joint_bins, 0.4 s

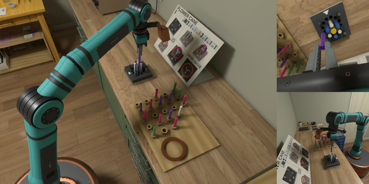R joints -36 14 67 0 99 36, 645 426 202, 0 0 -100, 0 100 0, 11. Camera 444 -363 861, 15 62 -77, 97 -24 0

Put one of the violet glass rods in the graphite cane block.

128 126 139 128 119 128 0
